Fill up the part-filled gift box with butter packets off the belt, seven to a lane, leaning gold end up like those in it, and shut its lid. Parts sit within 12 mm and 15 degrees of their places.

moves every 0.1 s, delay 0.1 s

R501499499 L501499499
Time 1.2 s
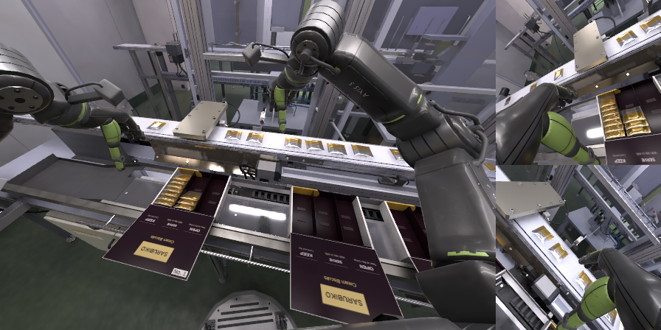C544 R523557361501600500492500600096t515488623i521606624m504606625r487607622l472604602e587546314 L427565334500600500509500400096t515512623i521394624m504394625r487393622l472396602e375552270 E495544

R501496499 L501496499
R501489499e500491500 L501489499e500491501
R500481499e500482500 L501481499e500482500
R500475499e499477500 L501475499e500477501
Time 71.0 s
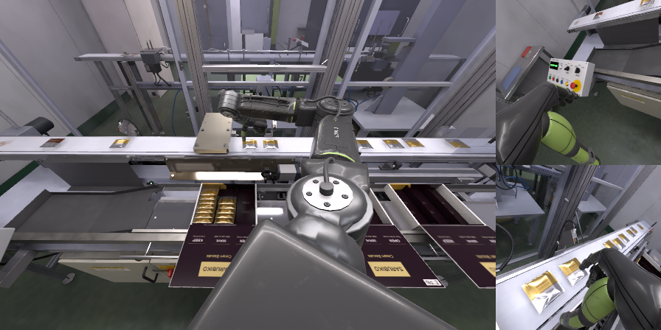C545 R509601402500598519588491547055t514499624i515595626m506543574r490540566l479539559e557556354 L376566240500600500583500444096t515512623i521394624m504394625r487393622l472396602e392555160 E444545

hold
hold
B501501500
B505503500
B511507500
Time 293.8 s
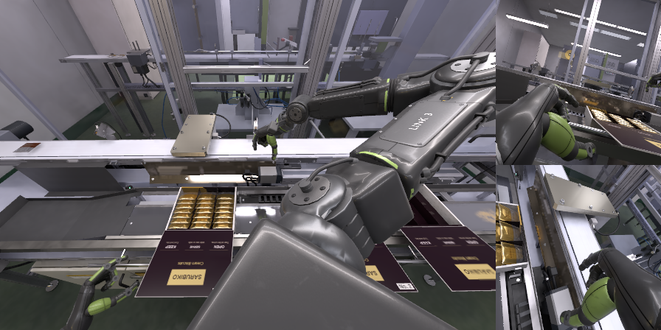C545 R517604376500600491428506569052t515501624i515593625m506543574r490540566l479539559e589525321 L414639282566531568545557431045t515494624i515412625m506456574r490460566l479461560e434624176 E444545

R499499500 L499499499
hold
hold
L509500499
L519500499e508502492
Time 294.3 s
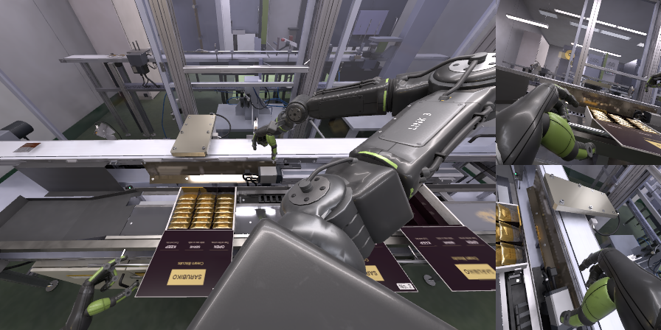C545 R517604376500600491428506569052t515501624i515593625m506543574r490540566l479539559e589525322 L413639282566531568545557431045t515494624i515412625m506456574r490460566l479461560e433624176 E444545

L524501500e510502491
R500499499 L522499500t500498500i500502500
L514494502498500498500t500493500i500507500m500500499r500500499l500500499
L505487504496500497500t500496500i500504500m500500501r500500501l500501500
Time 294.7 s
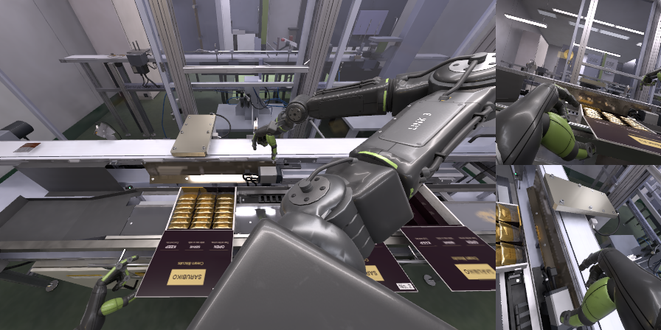C545 R517604376500600491428506569052t515501624i515593625m506543574r490540566l479539559e589525322 L423639282566531568544557431045t515494624i515412625m506456574r490460566l479461560e438625172 E444545

L502482507494500496500t500496500i500504500m500501500r500500499
L503479510493500495500t500497500i500503500m500500501r500500501l501500500
L503477513492500495500t500498500i500504500m500500499r500500499
L504476516491500494500t500495500i500506500m500500497r500499498l501499498
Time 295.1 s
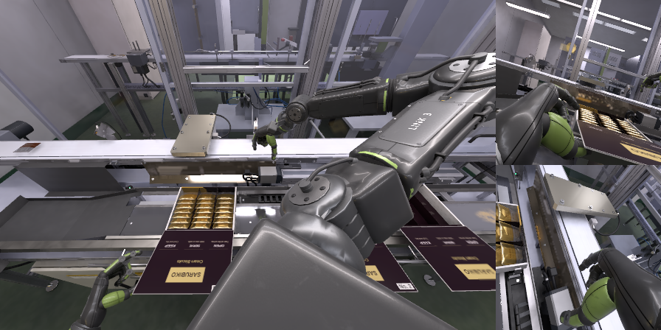C545 R517604376500600491428506569052t515501624i515593625m506543574r490540566l479539559e589525322 L425632286568532566548549427036t515489624i515418625m506457574r490460566l478461560e433622170 E444545

L504476521490500494500t500493500i500507500r500500497l500500497
L505477525489501493500t501494500m500500497r500500497
L505480527489501492500t501495499i500505499m500500497r500500497l500500498e451466521
L505482529488500492500t500495499i500505499m500500497r500500497l501499498e450459527
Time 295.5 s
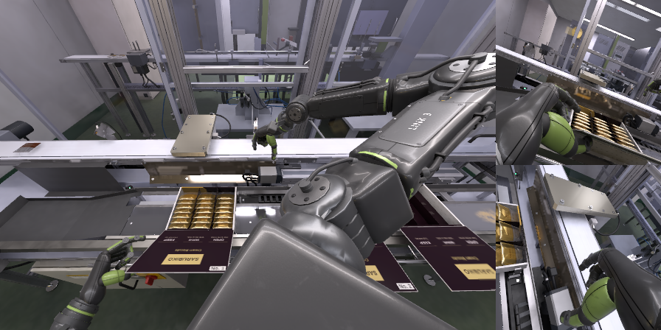C545 R517604376500600491428506569052t515501624i515593625m506543574r490540566l479539559e589525322 L427622295571535560551533420027t515483624i515426625m506457571r490460563l479461557e417614173 E444545

L504484530488499493500t500494499i500506499m500500497r500500497l501499498e452453534
L504487531488500493500t500496500i500503500m500500497r500499498l500499498e458448540
L503491531488500492500t500496500i500504500r500499498l500499498e467449544
L502494532488500492500i500502500m500499498e480459545
